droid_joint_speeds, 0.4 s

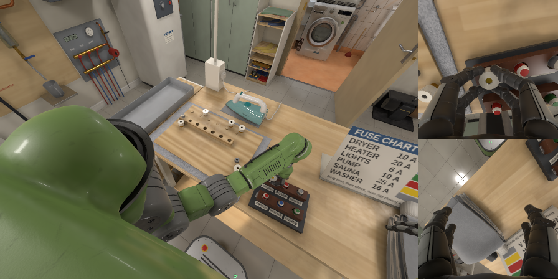R joints 29 -7 88 35 113 156 29, 468 -413 205, 0 1 -100, 58 81 1, 126, tips 18 -74 147, 18 74 147, -18 74 147, -18 -74 147. L joints -24 7 45 53 131 133 -121, 517 5 60, -1 0 -100, -11 -99 0, 9, tips 22 11 144, 18 -15 145, -18 -8 144, -18 12 145. Torso joints 814. Base. Head 37 53. Camera 93 44 766, 48 37 -80, 60 -80 0

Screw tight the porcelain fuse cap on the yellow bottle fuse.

[0.00, 0.00, 0.00, 0.00, 0.00, 0.00, 0.00, 0.00, 0.000, 0.000, 0.000, 0.000, 0.000, 0.000, 0.000, 0.000, 0.000, 0.000, 0.000, 0.000, 0.00, -0.01, 0.00, 0.01, 0.02, -0.02, -0.04, 1.00, 0.002, 0.028, 0.007, 0.000, -0.040, 0.016, 0.000, -0.034, 0.015, 0.000, 0.042, 0.016, 0.000, 0.000, 0.000, 0.000, 0.00, 0.00]
